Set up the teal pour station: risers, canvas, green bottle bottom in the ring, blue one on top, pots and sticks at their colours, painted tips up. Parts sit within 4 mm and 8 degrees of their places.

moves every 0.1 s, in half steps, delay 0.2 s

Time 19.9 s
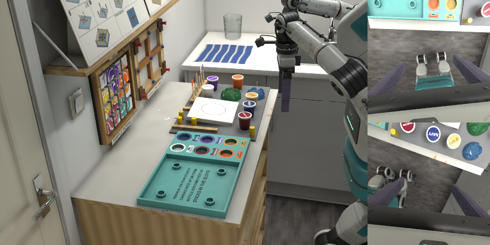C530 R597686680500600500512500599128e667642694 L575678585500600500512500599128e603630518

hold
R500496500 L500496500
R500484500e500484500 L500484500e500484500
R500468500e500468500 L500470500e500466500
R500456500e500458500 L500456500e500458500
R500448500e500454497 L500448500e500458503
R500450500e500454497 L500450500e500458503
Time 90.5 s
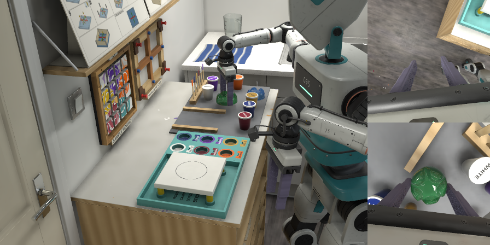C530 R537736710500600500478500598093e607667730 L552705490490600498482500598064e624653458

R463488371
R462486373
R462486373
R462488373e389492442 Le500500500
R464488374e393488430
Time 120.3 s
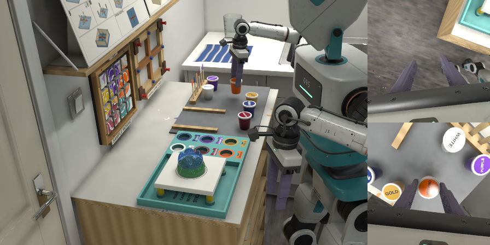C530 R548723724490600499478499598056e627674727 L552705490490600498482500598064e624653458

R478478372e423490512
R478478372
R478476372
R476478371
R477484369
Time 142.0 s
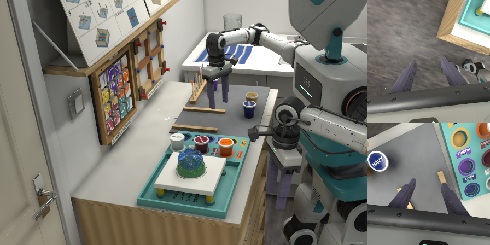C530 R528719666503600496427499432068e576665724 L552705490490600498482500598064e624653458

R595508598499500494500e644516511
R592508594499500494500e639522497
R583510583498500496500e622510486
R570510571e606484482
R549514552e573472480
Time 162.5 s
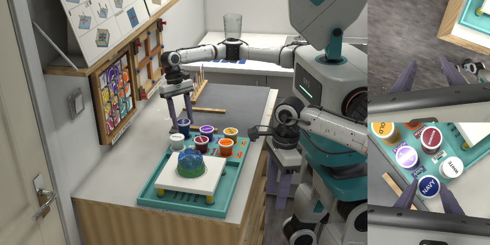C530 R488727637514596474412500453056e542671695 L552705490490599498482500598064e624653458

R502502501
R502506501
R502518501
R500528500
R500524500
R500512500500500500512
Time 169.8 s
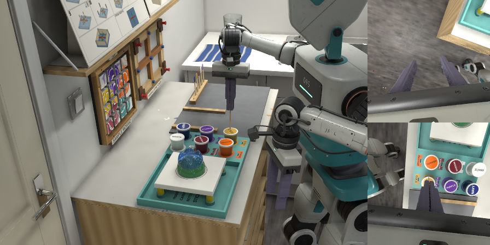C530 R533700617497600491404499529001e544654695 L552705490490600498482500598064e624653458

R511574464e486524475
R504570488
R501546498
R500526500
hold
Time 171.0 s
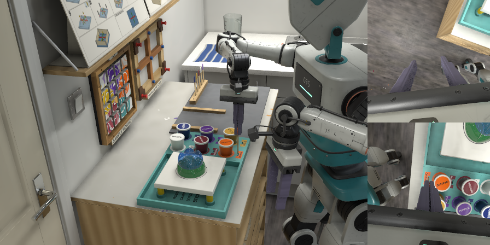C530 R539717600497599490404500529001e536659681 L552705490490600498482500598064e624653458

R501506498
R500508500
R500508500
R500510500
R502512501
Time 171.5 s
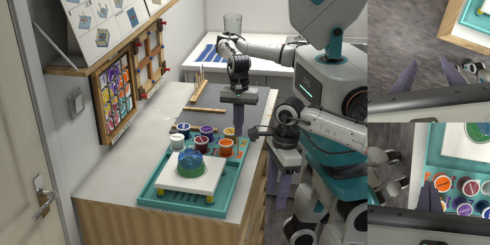C530 R539718600497599490404500529001e535659681 L552705490490600498482500598064e624653458

R500512500
R500512500
R500512500
R500510500
R500510500
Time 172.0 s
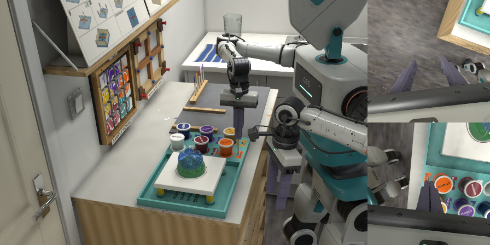C530 R539721600497600490404500529001e535661681 L552705490490600498482500598064e624653458

R500512500
R500508500
hold
hold
R500502500500500500515
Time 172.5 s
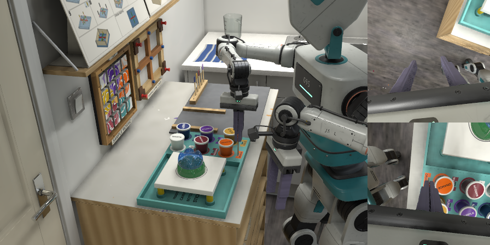C530 R539724600497599490404500529001e535662681 L552705490490600498482500598064e624653458

hold
hold
hold
R500494500
R500474500
R499450502
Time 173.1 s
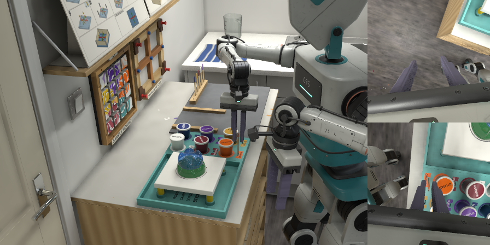C530 R539724600497600490404500529016e535663681 L552705490490600498482500598064e624653458

R498426513
R493420534500500500508
R484448575501500498500
R476482610503500500500e552506596
R473500625503500500500e567514603
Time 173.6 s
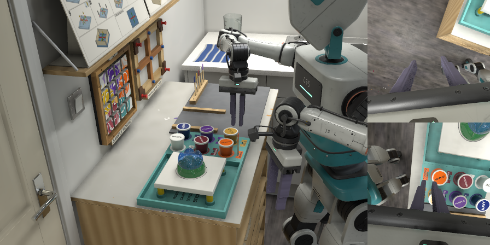C530 R538708605497599490404500529016e537656684 L552705490490600498482500598064e624653458

R475504626504500498500e574516596
R476504625
R476504625
R474502624504498501500
R474502624
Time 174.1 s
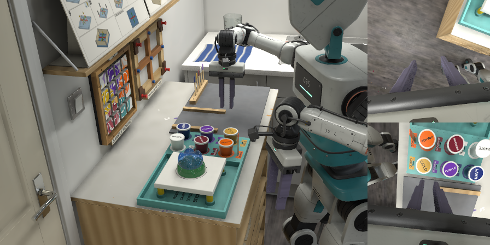C530 R531707639498600492404501529024e556660710 L552705490490600498482500598064e624653458

R474502624506500499500
R473502625
R473502625
R474502624504500501500
R474502624
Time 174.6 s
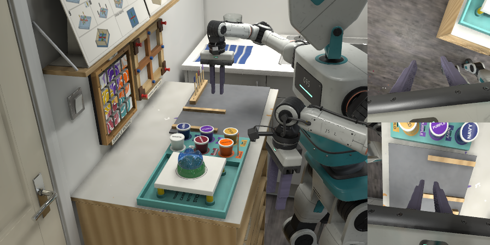C530 R524708670499600494404501528024e577664724 L552705490490600498482500598064e624653458

R471502624506498499500
R471502624
R472502622504500501500
R472502622504500501500
R471502624
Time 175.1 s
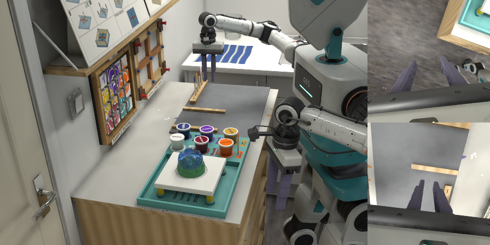C530 R517708708500600496404501528024e586665727 L552705490490599498482500598064e624653458

R470502623504500501500
R471504621e463490486 Le500502500
R473504608504498501500
R476504593506498502500
R482512563
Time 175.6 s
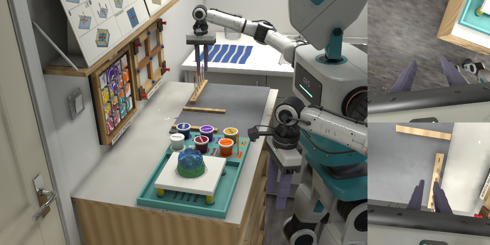C530 R511709738500600497404501528024e581665726 L552705490490599498482500598064e624653458

R486514537
R490512518504500501500
R493506507
hold
hold
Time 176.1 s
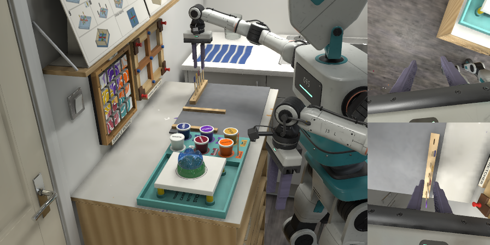C530 R507712754500600499404500527024e573663722 L552705490490600498482500598064e624653458

R500500500
hold
R500504500
R500520500
R500534500
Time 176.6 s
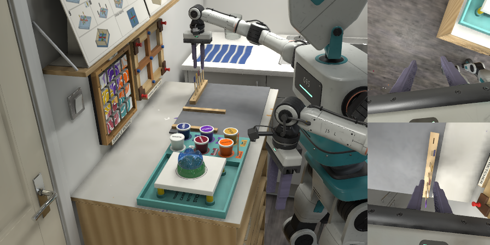C530 R507712754500600500404500527024e572663722 L552705490490600498482500598064e624653458

R499540502
R499538502
R500526500
R500514500500500500476
R500506500
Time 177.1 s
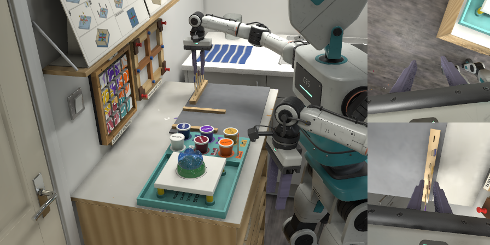C530 R507721754500600500404500527024e574665723 L552705490490600498482500598064e624653458

hold
hold
hold
hold
R498496499
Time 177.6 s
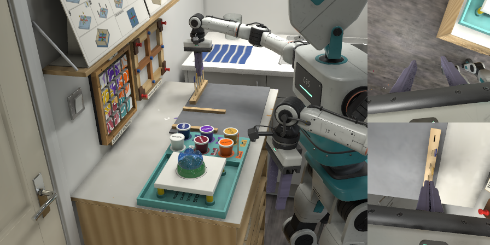C530 R507722754500600500404500527001e574666723 L552705490490600498482500598064e624653458

R498484499
R500472500
R500460500
R502456497
R518466481
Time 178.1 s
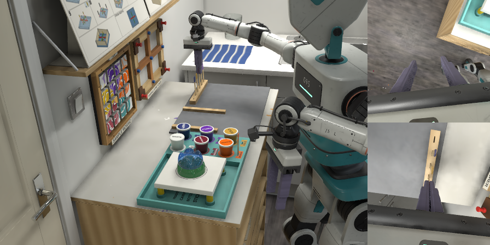C530 R507718754500600500404500527001e574665723 L552705490490600498482500598064e624653458

R536480459
R545486429
R545488402
R536490383498502499500
R523490374
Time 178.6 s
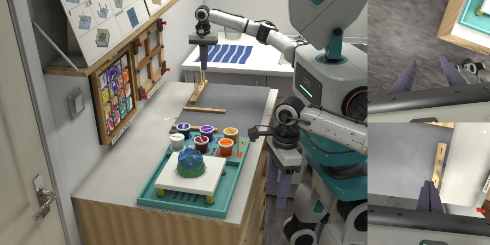C530 R514711743499600501404499527001e583665726 L552705490490600498482500598064e624653458

R513490370
R507490368
R503492367
R497490368
R494490369e442492479
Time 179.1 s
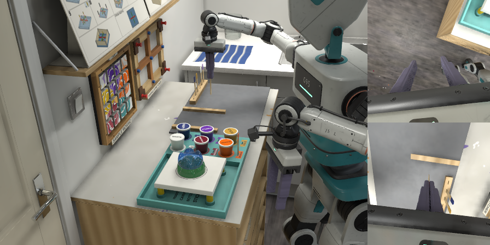C530 R519708708499600501404499528001e589665728 L552705490490600498482500598064e624653458

R493490368e435486474 Le499496502
R493490368e428484467
R493490371498502499500
R492490369
R492490369
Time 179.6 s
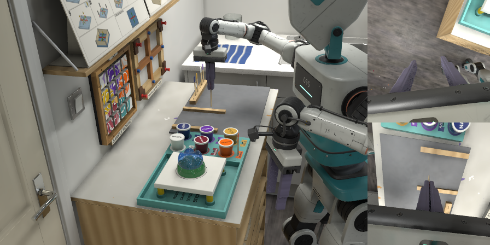C530 R518705677500600501404500528001e572663722 L552705490490600498482500598064e624653458

R493490371
R493492371e428470425
R493496371e436460418
R495498372e440470411
R499502372e445482405
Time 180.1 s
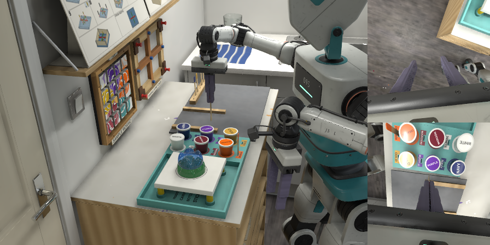C530 R516703641501600501404500529001e550658704 L552705490490600498482500598064e624653458

R500512382e454492409
R500540417e471508440
R501564454
R499562484
R500544497
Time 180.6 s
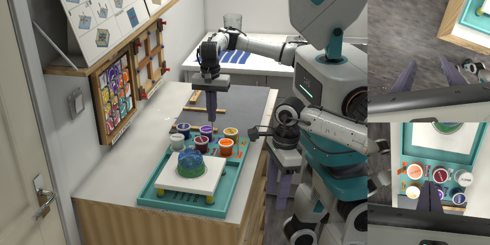C530 R516708608501600501404500529001e536653680 L552705490490600498482500598064e624653458

R499524502
R500510500
hold
hold
hold
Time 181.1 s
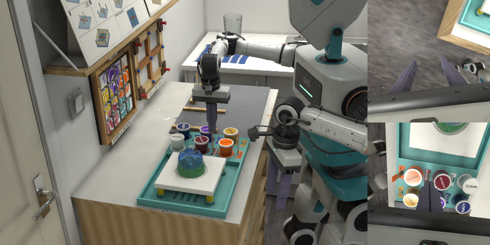C530 R516717607500600500404500529001e535658679 L552705490490600498482500598064e624653458

R500500503
R500502503500502500500
R500504503
R502504501
R500506500
R500510500
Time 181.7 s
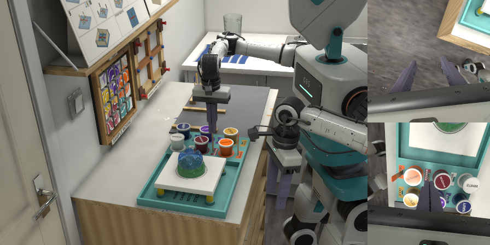C530 R516717608500600500405500530001e535659680 L552705490490600498482500598064e624653458

R500512500
R500512500
R500512500
R500512500
R500512500
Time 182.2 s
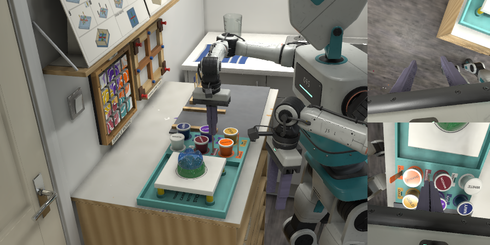C530 R516720608500600500404500530001e535660680 L552705490490600498482500598064e624653458

R500510500
R500510500
R500510500
hold
hold
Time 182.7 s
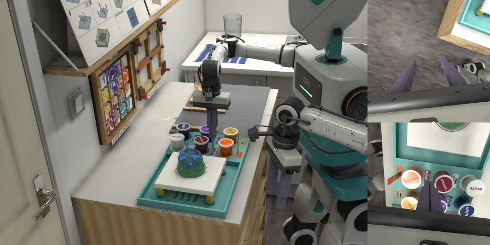C530 R516723608500600500404500530001e535661680 L552705490490600498482500598064e624653458

hold
R500500500500500500515
hold
hold
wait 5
R500492500
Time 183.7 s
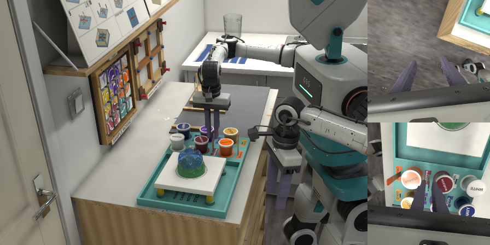C530 R516724608500600500404500530016e535662680 L552705490490600498482500598064e624653458

R500472500
R499448504
R499426519
R499424543500500500508
R497454581e532478562
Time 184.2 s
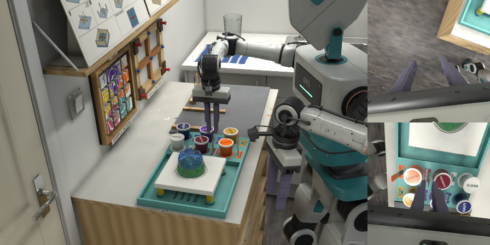C530 R516718608500600500404500530016e535659680 L552705490490600498482500598064e624653458

R495486614503498500500
R496502627
R495504626
R496502624504500498500
R496500624
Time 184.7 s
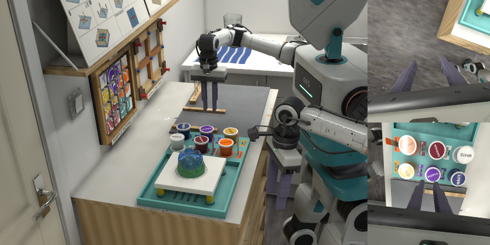C530 R515707632500600500404500529024e545656698 L552705490490600498482500598064e624653458

R495502626
R495502626503500500500
R495502626e564508545
R495502626504498501500e558506536
R496502624e557506530
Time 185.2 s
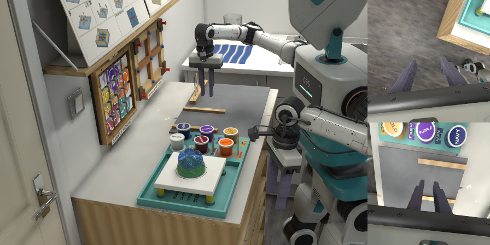C530 R513708669501600502404501529024e563661716 L552705490490599498482500598064e624653458

R496502624503500500500
R495500626503500500500
R495502626506500499500
R495502626
R493500625
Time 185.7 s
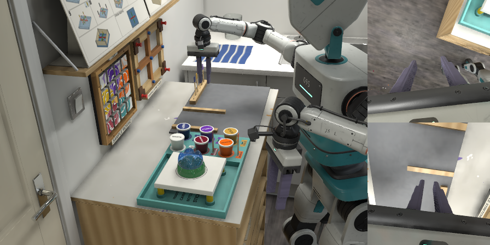C530 R512708704501600503404500528024e578663725 L552705490490599498482500598064e624653458

R493500625504498501500
R493502625
R493502625
R492502619504500501500
R492504609
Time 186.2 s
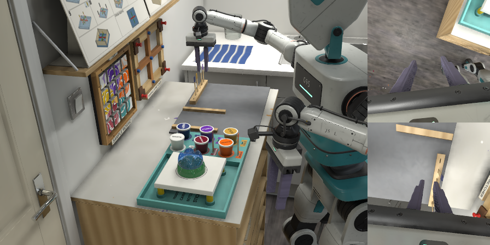C530 R511709738502600505404501527024e581664726 L552705490490599498482500598064e624653458

R492506592
R492512563e470486484
R494514537504498501500
R496510517
R497506505
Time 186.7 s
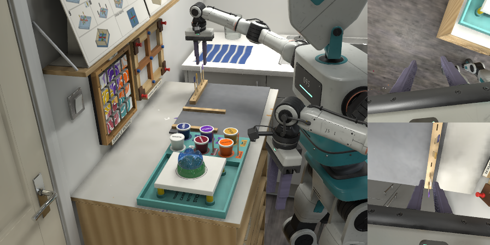C530 R510710762502600506404501528024e572661722 L552705490490599498482500598064e624653458

hold
hold
hold
hold
R500518500
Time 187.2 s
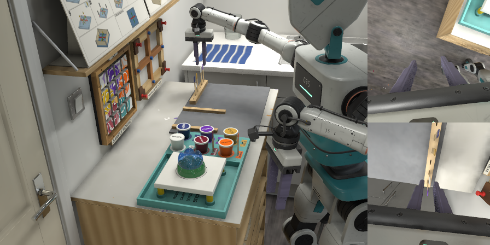C530 R510712764502600508404500527024e571661721 L552705490490600498482500598064e624653458

R500536500
R500542500
R499538502
R498528499
R498516499500500500476
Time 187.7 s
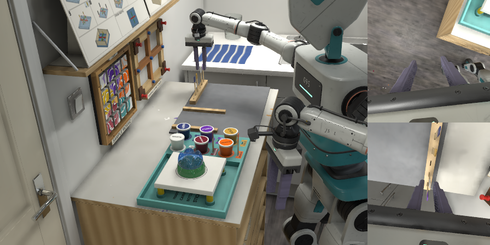C530 R510719764502600508404500527024e573663722 L552705490490600498482500598064e624653458

R500506500
hold
hold
hold
hold
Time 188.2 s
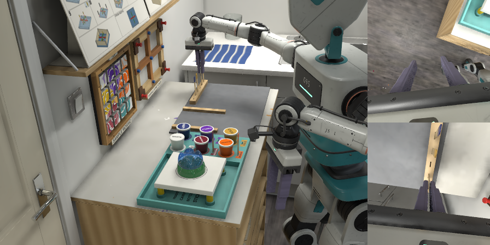C530 R510722764502600508404500527005e573665722 L552705490490600498482500598064e624653458

R500498500
R500486500
R499472502
R500460500
R499456494
R503470475
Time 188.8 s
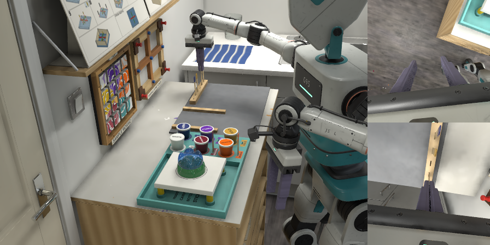C530 R510718764502600508404500527001e573664722 L552705490490600498482500598064e624653458

R507486449
R510490419
R509488394500502500500
R503488377
R499490370
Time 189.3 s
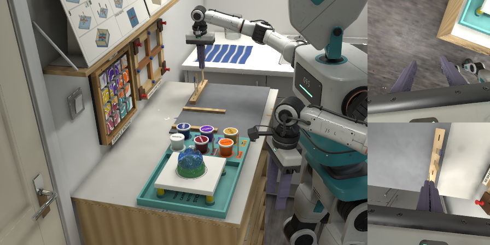C530 R511712750502600508404499527001e578664725 L552705490490600498482500598064e624653458

R494490369
R490490368
R486490368e463488484
R482490370e450486477
R479490370e442488471
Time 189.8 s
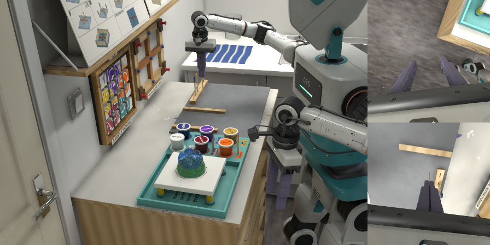C530 R510708716502600509404499528001e580665725 L552705490490600498482500598064e624653458

R479490370498502499500e435488464
R476488371e432482457
R476490371e431480449
R475490372
R477490373497500500500e434474437
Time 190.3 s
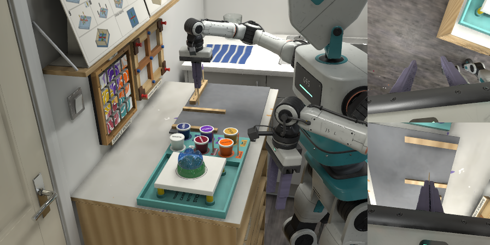C530 R504705680502600509404500528001e564660717 L552705490490600498482500598064e624653458

R478490372e439464430
R477490373e443458421
R477494373e445468412
R478496372e446482403
R479502373498502499500e452490398
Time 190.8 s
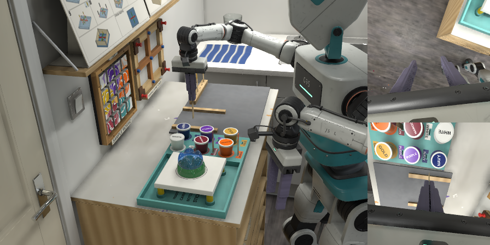C530 R497703645502600508404500529001e546652698 L552705490490600498482500598064e624653458

R482508380e461494399
R488536413499500502500
R493564451
R495564482
R500546497
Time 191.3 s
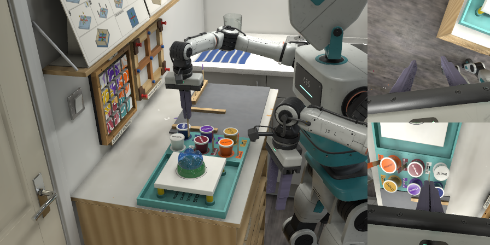C530 R493708616503600508404500529001e534650672 L552705490490599498482500598064e624653458

R502524501
R500510500
hold
hold
hold
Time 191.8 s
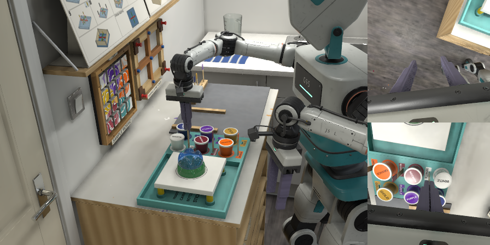C530 R493717614503600508404500529001e533655671 L552705490490600498482500598064e624653458

R500500503
R502502504
R500506503
R500506500
R500508500
R500510500
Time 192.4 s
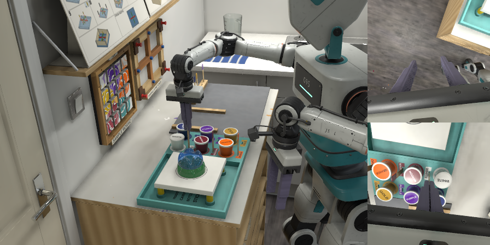C530 R493717615502600508404500529001e533656672 L552705490490600498482500598064e624653458

R500512500
R500510500
R500510500
R500512500
R500512500
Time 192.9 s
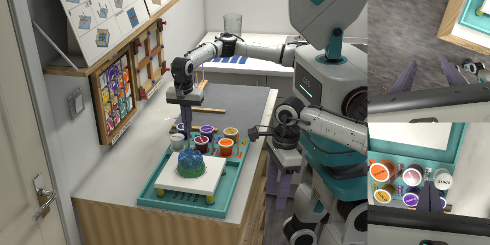C530 R493720615503600508404500529001e533657672 L552705490490600498482500598064e624653458

R500512500
R500510500
R502510501
hold
R500502500
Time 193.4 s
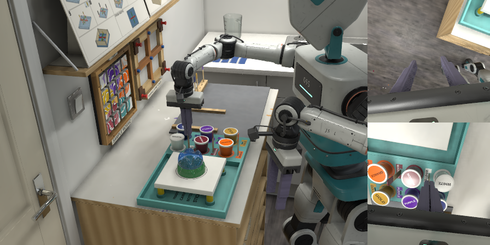C530 R493723615502600508404500529001e533659672 L552705490490600498482500598064e624653458

hold
hold
R500500500500500500515
hold
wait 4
R500494500
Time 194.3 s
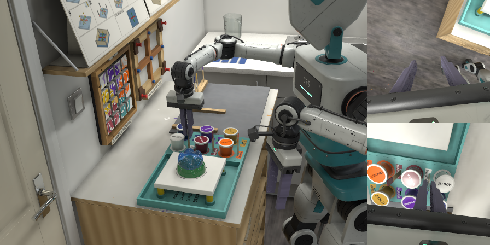C530 R493724615503600507404500529016e533659673 L552705490490600498482500598064e624653458

R500474500e503480500
R499452504
R502432521
R504430547500500500508
R507456583
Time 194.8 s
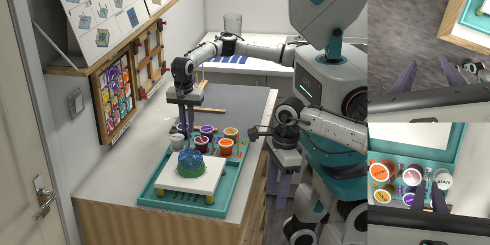C530 R493718615502600507404500529016e533655673 L552705490490600498482500598064e624653458

R510486615
R511500627e543504592
R512502626e549504586
R511500623e552508578
R510500625
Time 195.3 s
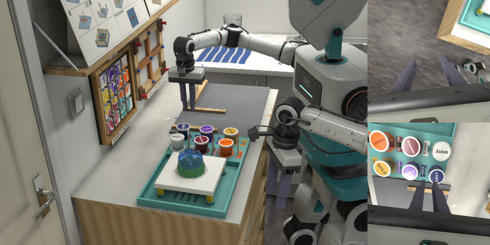C530 R495708639502600507404500529024e541653691 L552705490490600498482500598064e624653458

R511500627501498498500
R512500626
R510502625
R510502625
R512500626
